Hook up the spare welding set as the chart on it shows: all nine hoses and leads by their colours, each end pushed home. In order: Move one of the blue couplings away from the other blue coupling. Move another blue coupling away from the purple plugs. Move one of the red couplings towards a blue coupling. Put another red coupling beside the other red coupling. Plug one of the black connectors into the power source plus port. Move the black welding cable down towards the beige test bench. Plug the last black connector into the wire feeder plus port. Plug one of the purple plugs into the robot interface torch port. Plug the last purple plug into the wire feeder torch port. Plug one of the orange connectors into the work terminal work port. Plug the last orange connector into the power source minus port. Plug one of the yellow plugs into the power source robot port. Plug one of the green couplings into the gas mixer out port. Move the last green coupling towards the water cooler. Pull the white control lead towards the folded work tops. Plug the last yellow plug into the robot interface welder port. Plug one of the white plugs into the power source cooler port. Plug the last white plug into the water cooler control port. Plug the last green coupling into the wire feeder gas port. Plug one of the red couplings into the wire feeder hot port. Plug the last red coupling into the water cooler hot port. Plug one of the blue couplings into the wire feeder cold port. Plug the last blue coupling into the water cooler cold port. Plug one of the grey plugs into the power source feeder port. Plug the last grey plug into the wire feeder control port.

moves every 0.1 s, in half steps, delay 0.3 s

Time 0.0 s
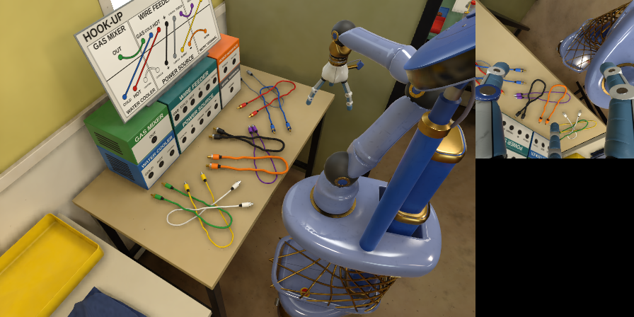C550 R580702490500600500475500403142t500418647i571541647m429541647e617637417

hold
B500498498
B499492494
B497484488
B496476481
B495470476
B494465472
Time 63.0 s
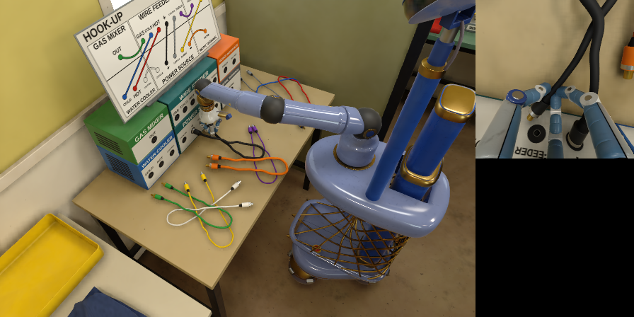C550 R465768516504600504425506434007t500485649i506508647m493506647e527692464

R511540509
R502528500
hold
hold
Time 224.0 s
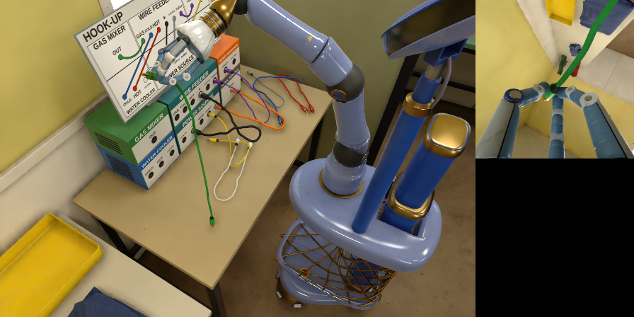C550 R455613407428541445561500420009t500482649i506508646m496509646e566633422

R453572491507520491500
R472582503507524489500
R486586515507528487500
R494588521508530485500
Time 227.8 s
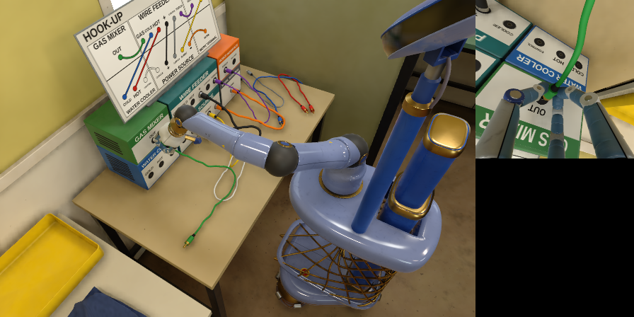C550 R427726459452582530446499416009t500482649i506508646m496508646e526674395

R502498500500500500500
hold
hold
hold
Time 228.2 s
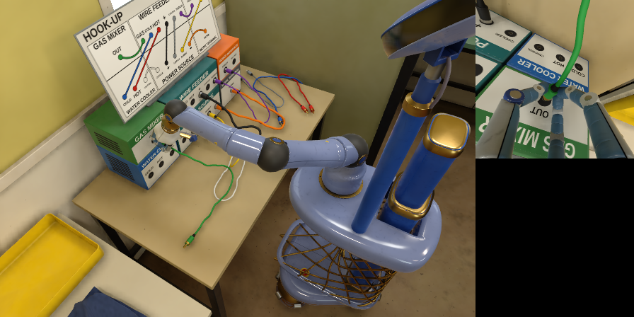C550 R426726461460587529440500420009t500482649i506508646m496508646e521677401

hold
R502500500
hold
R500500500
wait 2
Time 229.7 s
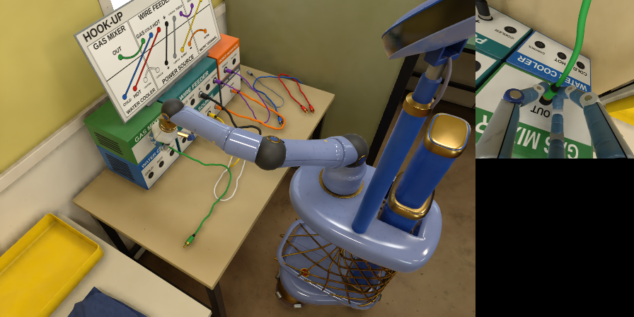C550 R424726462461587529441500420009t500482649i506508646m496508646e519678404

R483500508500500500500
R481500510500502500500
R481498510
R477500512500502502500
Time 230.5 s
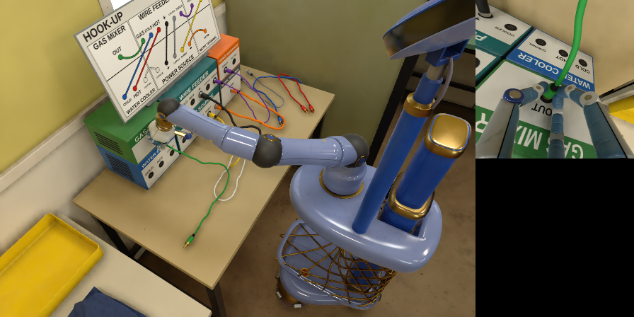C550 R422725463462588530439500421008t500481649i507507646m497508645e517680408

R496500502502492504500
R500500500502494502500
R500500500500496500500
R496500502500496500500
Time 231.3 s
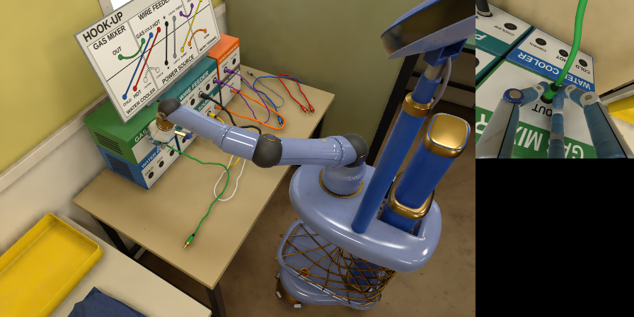C550 R422726463461588529440500420009t500481649i507507646m497508645e517679407

hold
Rt500523487i479485484m516485485
Rt500489498i503502500m492498501
Rt500490496
Rt500490496i501502500
Rt500484498i500501500m493500502
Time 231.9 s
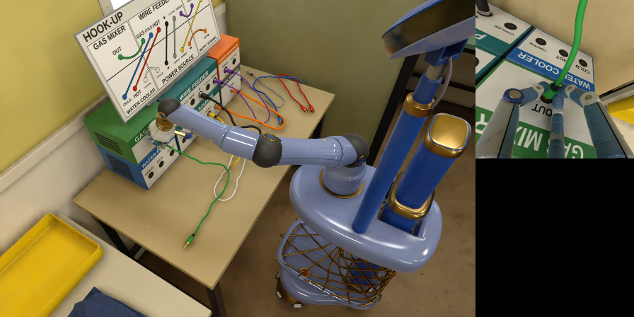C550 R421726463462588529440500420009t500481649i507507646m497508645e517680408

Rt500480501i499500500m489499503
Rt500485503m484498504
Rm480498505
Rm476498505
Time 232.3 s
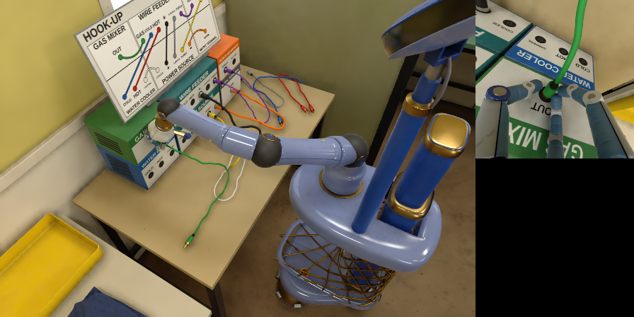C550 R420726463461587529441500419019t500467645i510509646m495506645e517680408

Rm474498505
Rt500501500m473498505
Rm473499505
Rm474499505
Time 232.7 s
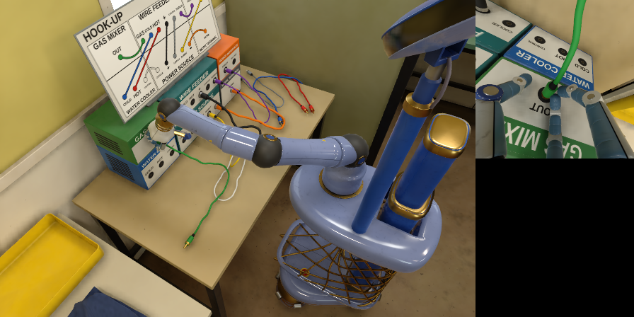C550 R421726463461587529441500419030t500452648i509508646m492505646e517680407

R497496508m475500505
R502486498m475501505
R511474487m477502505
R527466477m482504503
R543464468m496506501
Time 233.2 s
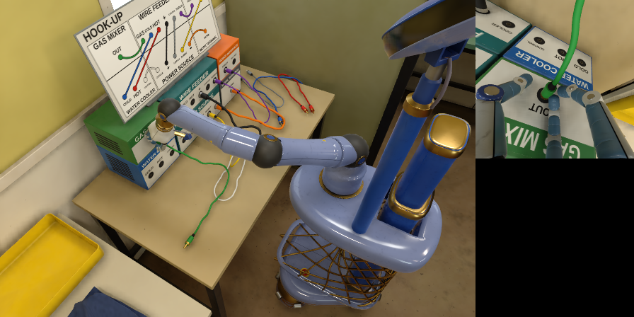C550 R421726463461587529441500419031t500453648i509508646m489505647e517680407

R563468458t500501500i500499500m508505499
R573474451t500502500
R567484459t500503499i501498500
R549494469
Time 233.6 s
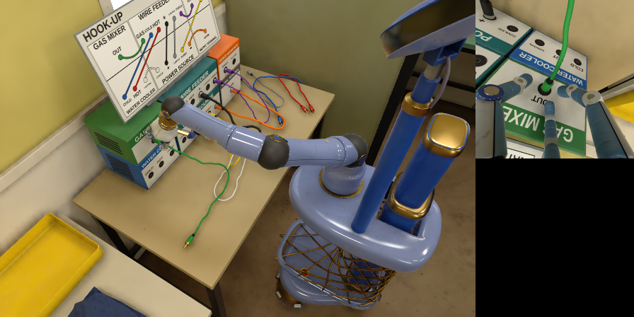C550 R427720458460587529441500419043t500453648i509508646m471507651e523675401

R528500485
R511500495
hold
R500500500
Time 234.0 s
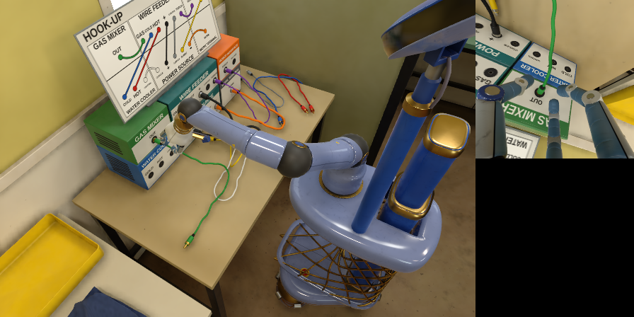C550 R440716449460587529441499419036t500456647i510507646m479510650e535669389

B500501500
B500506500
B500516500
B500526500
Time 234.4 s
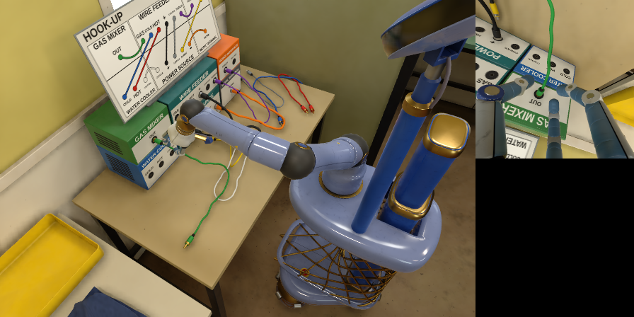C550 R441716449461587529441500419036t500456647i510506646m479510650e535668388

B500532500
B499535500
B499534500
B500528500
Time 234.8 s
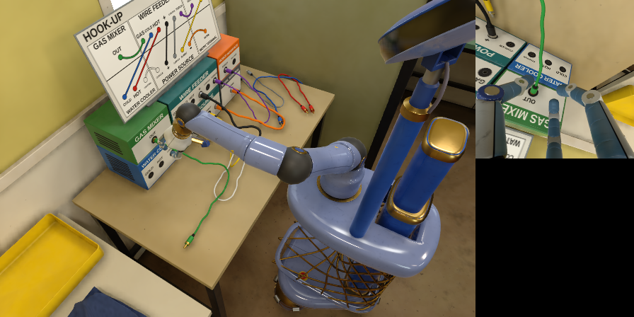C550 R439716445461587529441500419036t500456647i510506646m479510650e532668383

B500519500
hold
hold
hold
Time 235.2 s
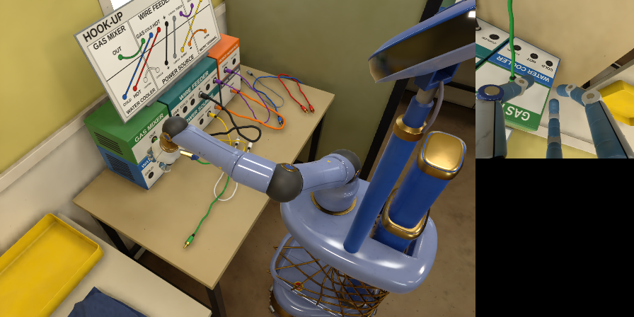C550 R431716431461587529441500419036t500456647i510506646m479510650e525668371

hold
hold
hold
R509516487500482500500
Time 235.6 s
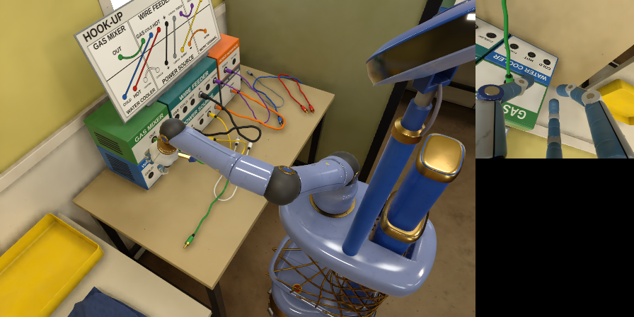C550 R430716429461587529441500420036t500456647i510506646m479510650e524668369

R519534472500462500500
R528544461500448502500
R531550455500442502500
R533554453500438500500
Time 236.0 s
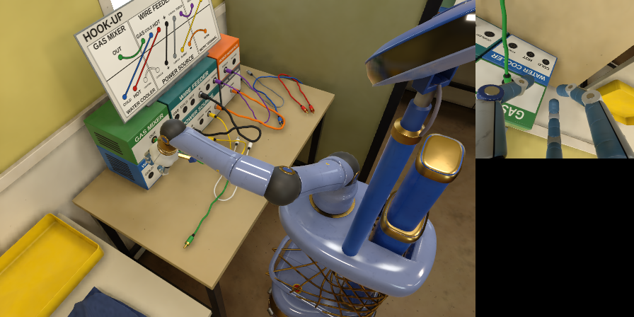C550 R430718428459587527445500416036t500456647i510506646m479510650e525667368

R533554453500436500500
R533554455500436500500
R531554453500436500500
R531554453500436502500
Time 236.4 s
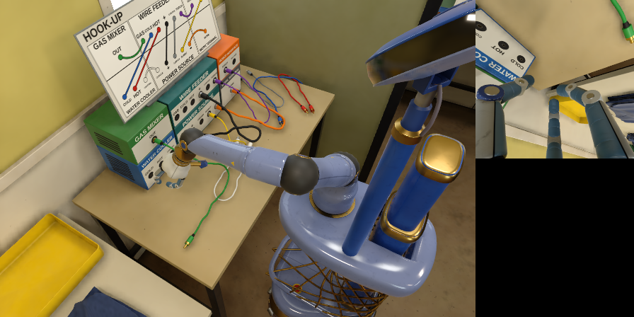C550 R436729418451587507485500401036t500456647i510506646m479510650e535657371

R531554453500436502500e483494532
R531554453498436500500e472508521
R529556453498436500500
R529556455498436500500
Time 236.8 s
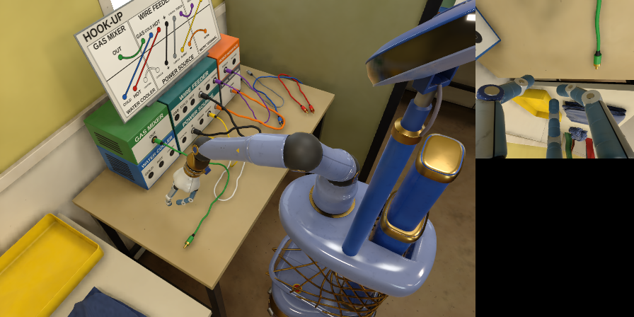C550 R443741407452586484532500405036t500456647i510506646m479510650e536649380

R529554455498438500500
R524548460498444500500
R519540468500454500500
R512522483500474500500
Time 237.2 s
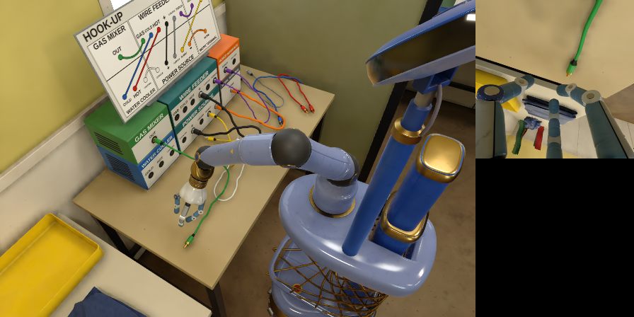C550 R449752397462586466568500427036t500456647i510506646m479510650e529652384

hold
hold
hold
Rm501500498
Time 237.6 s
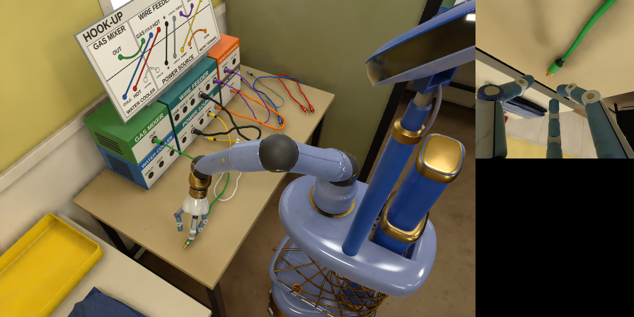C550 R454762388478586454591500458036t500456647i510506646m479510650e523657385

Rm509496497
Rm509496497
Rm508496498
hold
hold
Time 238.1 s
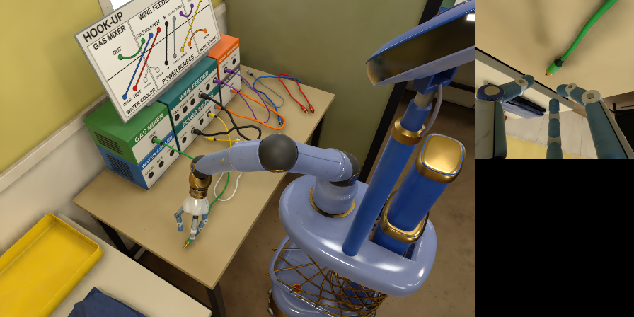C550 R455762389478586453591500458035t500456647i510506646m480510649e523657385

hold
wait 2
R500528500500508500500e491514489
R502554500500516500500e484526484
R502560498500514500500e481528488
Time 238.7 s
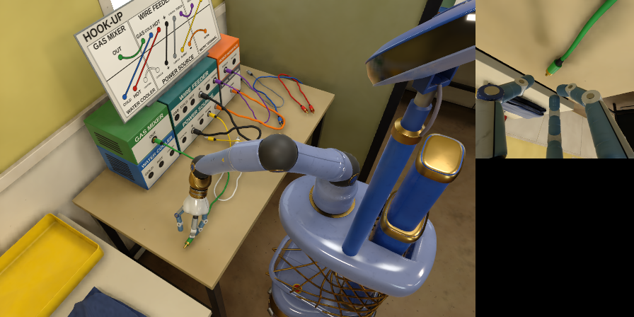C550 R455762389478586454591500458029t500456647i510506646m489506647e523657385

R502548500500508502500e481526494
R500528502
R500508500500502500500
Ri503500502
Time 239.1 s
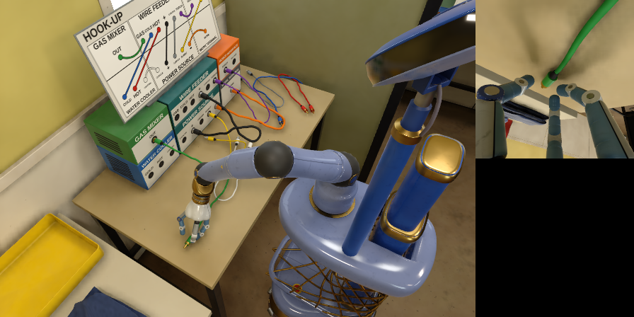C550 R455771388475586455587500451029t500456647i510506646m489506647e520661383

Ri505500503
Rt500511500i503499503m505497499
R500502500t500513504i501499502
Rt500516502i497497500
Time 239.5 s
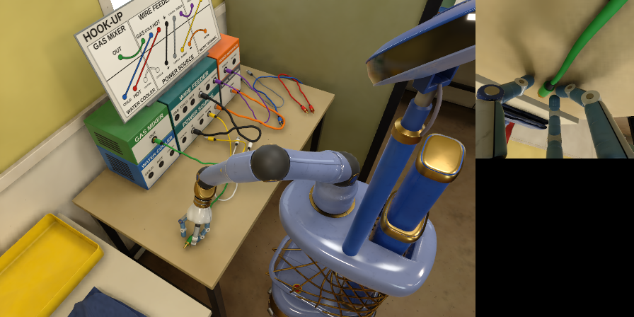C550 R455774388474586456586500449027t500456647i508506645m489506647e519663382

Rt500519499i495496498
Rt500523495i493495497m502500499
Rt500524493i496498498
Rt500524492i496495496m503498498
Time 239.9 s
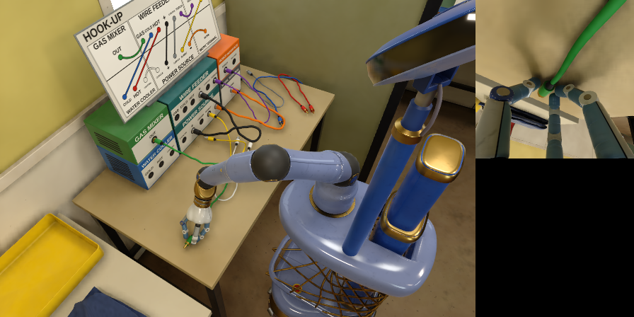C550 R455774389474586456586500449017t500466649i507505646m493504646e519663383

Rt500524491i496491494m505495496
Rt500525489i497485493m507489494
Rt500526488i496480491m509484492
Ri492478489m509479490
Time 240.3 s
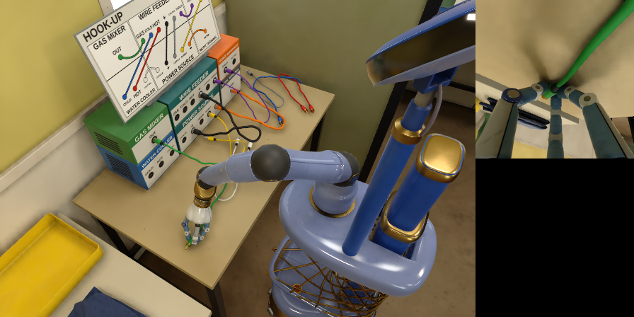C550 R454774389473586456586501449011t500481649i505509647m492508647e519663382

Ri491478489m509478490
hold
R500498500t500507497i500495500m498496500
R500476500i499494501
